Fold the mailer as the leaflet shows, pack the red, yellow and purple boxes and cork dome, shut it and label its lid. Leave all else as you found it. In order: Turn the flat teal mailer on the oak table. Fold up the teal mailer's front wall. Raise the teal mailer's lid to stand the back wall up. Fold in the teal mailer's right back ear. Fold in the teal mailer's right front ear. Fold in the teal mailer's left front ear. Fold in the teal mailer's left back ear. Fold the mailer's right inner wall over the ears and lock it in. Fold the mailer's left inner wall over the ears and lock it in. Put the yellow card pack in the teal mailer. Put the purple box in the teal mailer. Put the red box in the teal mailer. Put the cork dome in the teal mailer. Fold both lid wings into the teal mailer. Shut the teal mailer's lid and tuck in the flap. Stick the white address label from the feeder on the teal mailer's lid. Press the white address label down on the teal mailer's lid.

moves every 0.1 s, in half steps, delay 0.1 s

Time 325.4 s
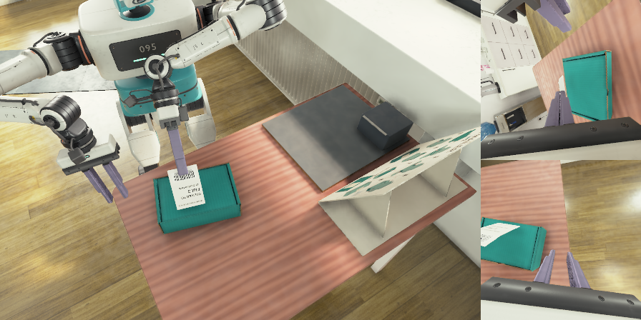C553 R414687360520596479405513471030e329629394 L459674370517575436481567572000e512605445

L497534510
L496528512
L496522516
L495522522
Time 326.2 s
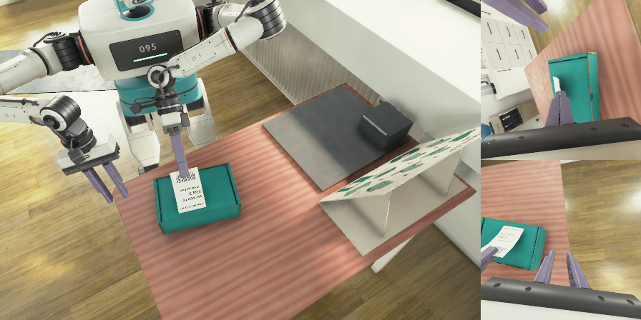C553 R414687360520596479405513471030e329629394 L457687377517575436481567572000e512610442

L496534512e493508491
L497530508
L498522504
L500516502500502500519
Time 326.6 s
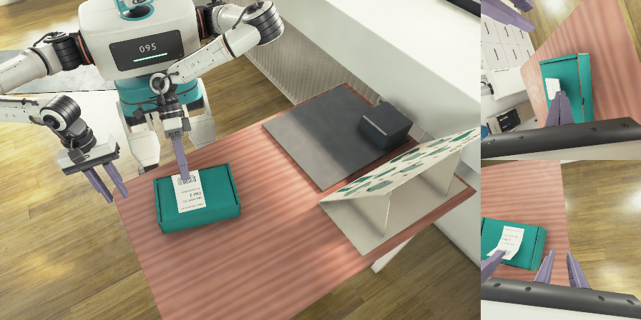C553 R414687360520596478405513471030e329629394 L456694379518575436481567572000e511612440

L500504500
L500494500500500500500
L500492500
hold
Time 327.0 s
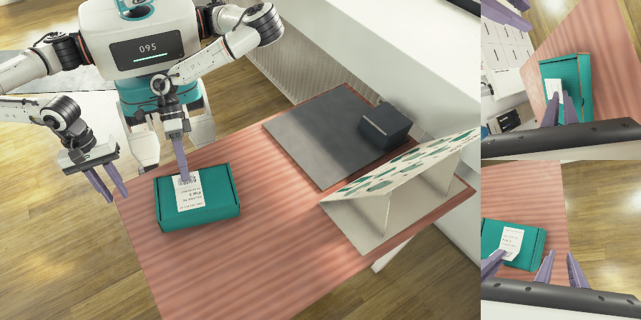C553 R414687360520596479405513471030e329629394 L456694379517574436481567572019e511613440

hold
hold
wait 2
L499496504
L497492510
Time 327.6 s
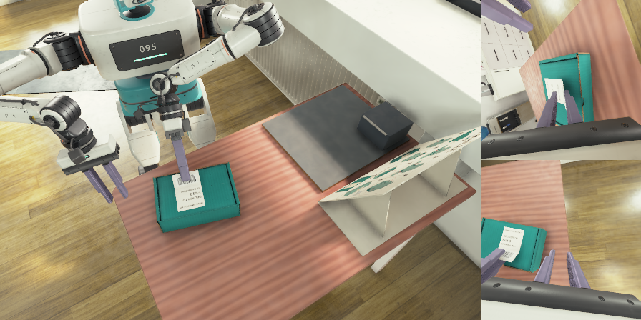C553 R414687360520596479405513471030e329629394 L456694379517575436481567572019e511613440

L496490518
L493488525
L491484535
R504500501 L495480542
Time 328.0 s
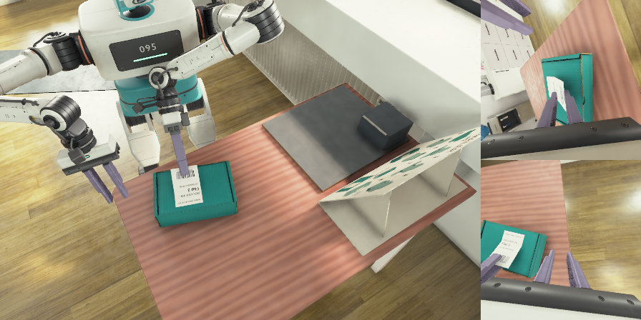C553 R414687360520596479405513471030e329629394 L455692384517574435481567572019e511611441

R526504499502500502500 L531468540
R555506499503500506500 L568456535502500500540e570474566
R581510498503502508500 L593456532506500501540e589480588
R597512496505502509500 L595462532512500504540e592494599
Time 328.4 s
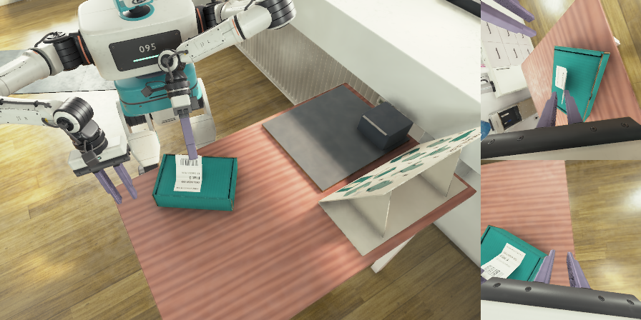C553 R422688360517597480405511472030e335628391 L464684392517575436481566573019e518607448

R603514497505502511500 L596472535516498504540
R605512497505502511500 L598478535520498505540
R603512499505502509500 L598480535522500505540
R601512499503500508500 L594482534522500505540
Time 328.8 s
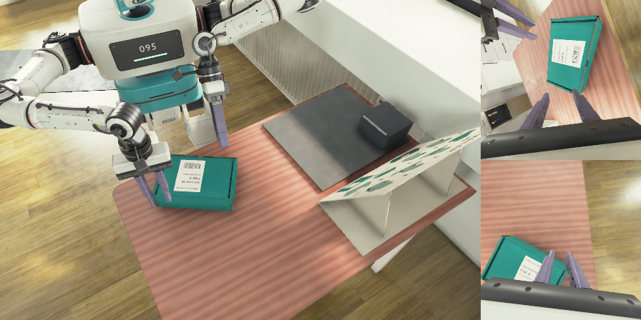C553 R445691359508598484404504474030e362627386 L485678399514583446478556580059e538608470

R583510499501500506500 L577486528518500504540
R559506498501500504500 L556490519512500502540e518516545
R529502496 L527494510506500501540e505502523
L508498503502500498525e501498506
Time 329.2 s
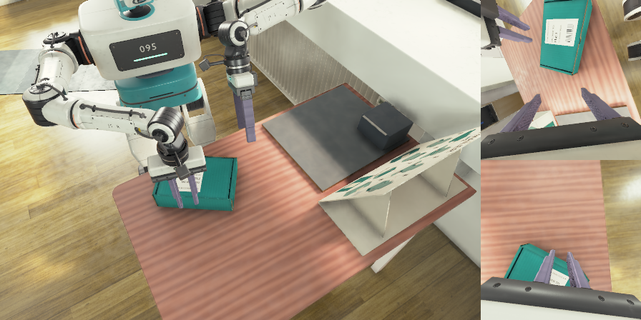C553 R461692359503599487403500474030e385629389 L500675405511589456477546586113e547615486

hold
L500500500
hold
hold
R490510529500520500500e488490498
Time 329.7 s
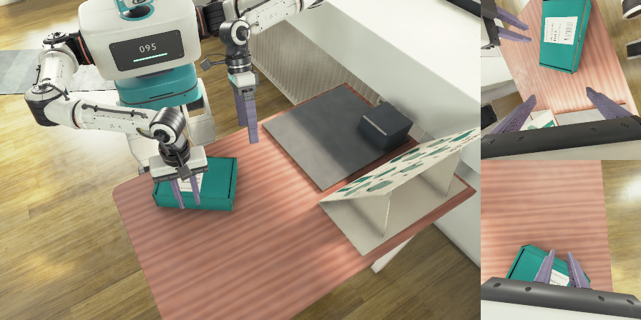C553 R461692359504599487404500474030e387629389 L501675405512589456478545586128e547615487

R478518558500538500500
R473520569500544500500
R476522563500540500500
R485528538502524502500
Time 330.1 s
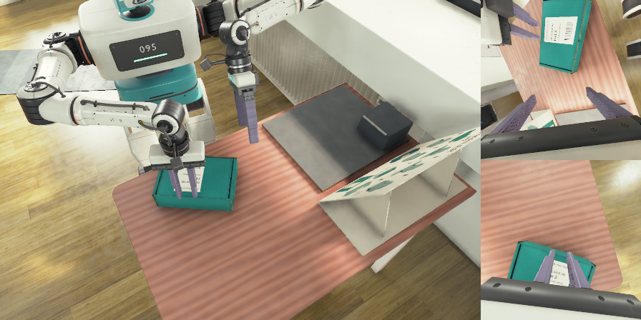C553 R457695369501599485400500496030e382628388 L501675405512589456478546586128e547615487

R494528513
R500520502502502500500
R500512500
R500492500
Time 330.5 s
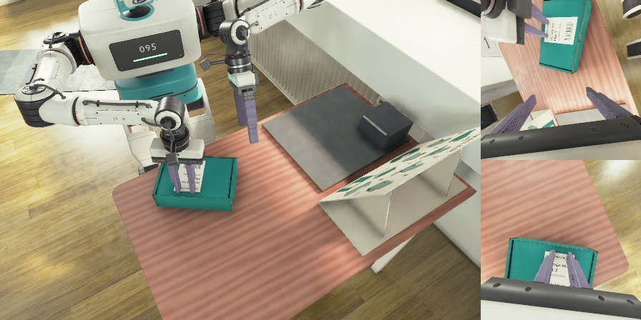C553 R456699373499599486400500507030e381629388 L501675405512589456478546586128e547615487

R501474504
R503476537e505480505
R505498569e505484505
R503522553
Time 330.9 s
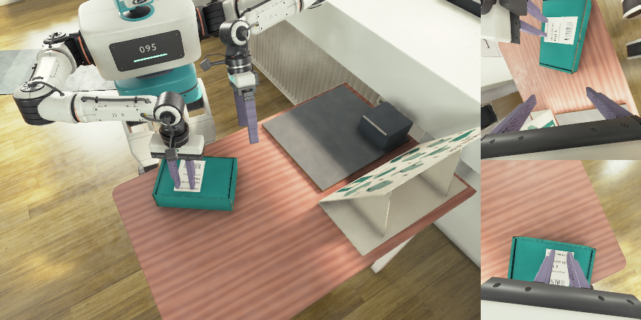C553 R456696377499599486400500507030e382627388 L501675405512589456478546586128e547615487

R502534516
R500526500
R500510500
R498488498
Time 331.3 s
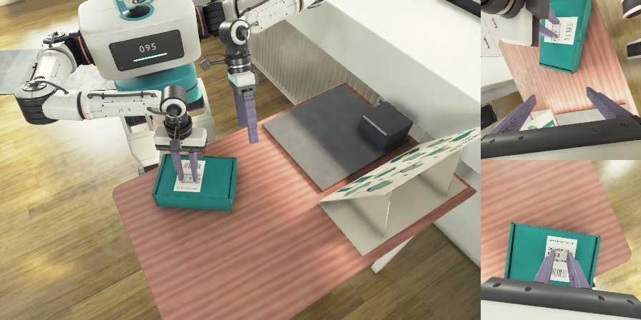C553 R456699384499599486400500507030e382627388 L501675405512589456478546586128e547614487

R499466504
R504470535
R506496565
R502526549e512500504
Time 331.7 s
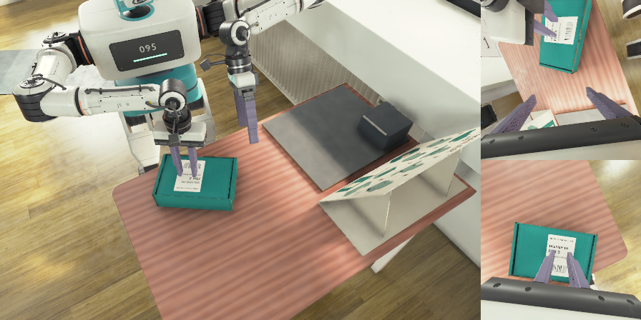C553 R457695387499599486400500507030e383625389 L501675405512589456478546586128e547615487

R500540516
R500530502
R500514500
hold
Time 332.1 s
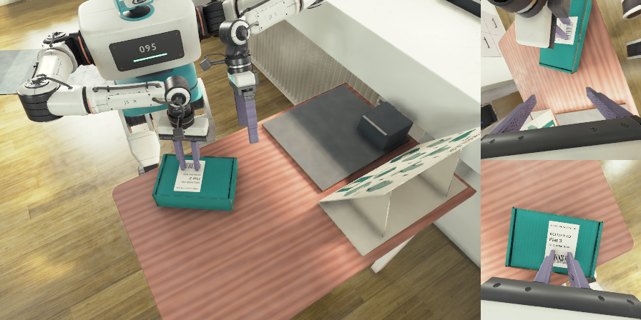C553 R457700393499599486400500507030e384626389 L501675405512589456478546586128e547615487

hold
R500488502
R494460503500500500540
R467436504500500500540
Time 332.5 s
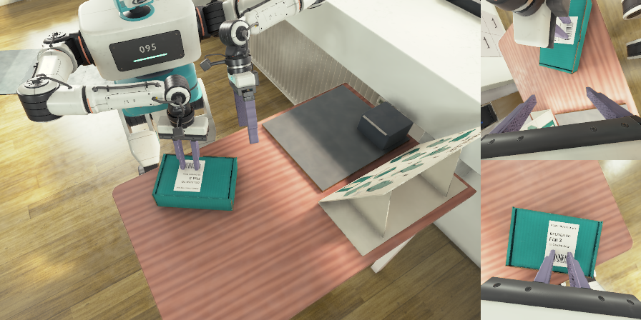C553 R457698393499599486400500507030e384626389 L501675405512589456478545586128e547615487

R434434508500500500540
R412448509500500500540
R400464511500500500540e405474498
R396470511500500502540
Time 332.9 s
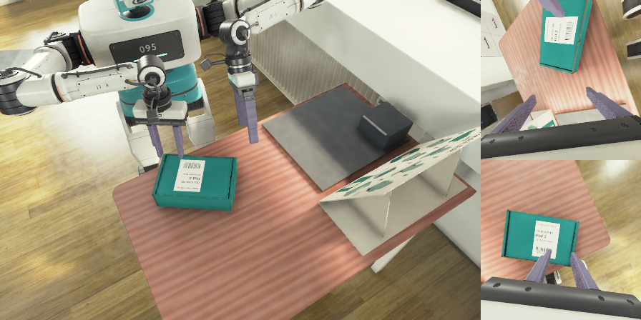C553 R442685395499599486400500507060e372620388 L501675405512589456478546586128e547615487

R400470511502500502540
R418476510502500502540
R439484506502500502539
R469492504
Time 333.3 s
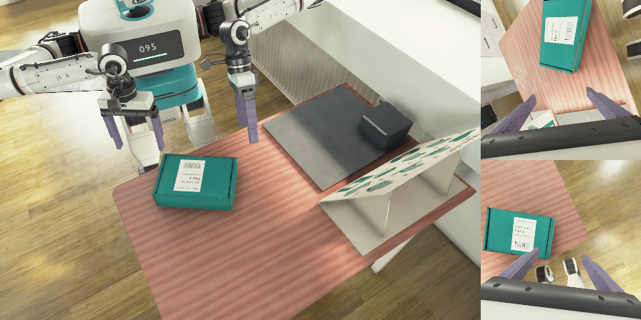C553 R422680398499599486400500507121e351617390 L501675405512589456478546586128e547615487

R490498501
hold
hold
hold
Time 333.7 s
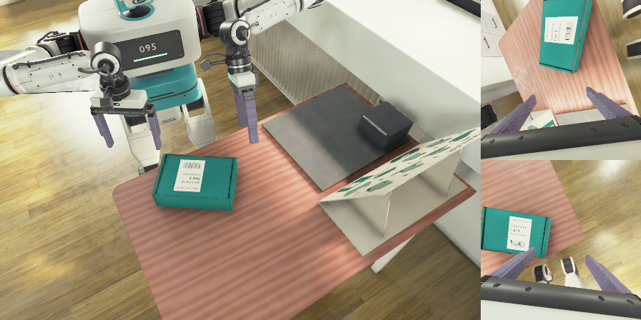C553 R420679398499599486400500507128e347617391 L501675405512589456478546586128e547615487

hold
hold
hold
hold
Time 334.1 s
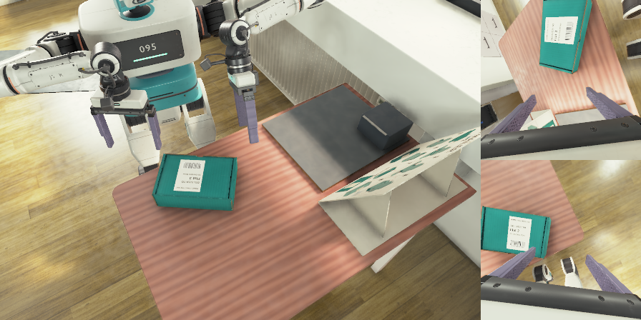C553 R420679398499599486400499507128e348617390 L501675405512589456478546586128e547614487

hold
hold
hold
hold
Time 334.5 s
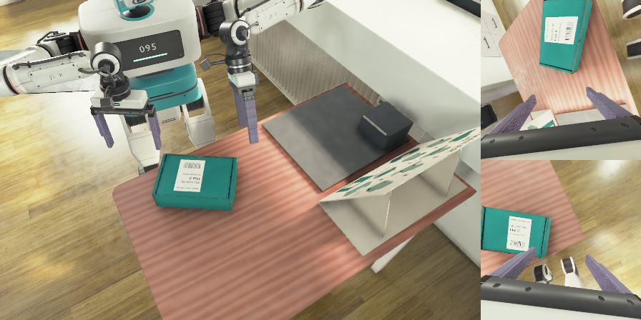C553 R420679398499599486400499507128e348617390 L501675405512589456478546586128e547614487

done
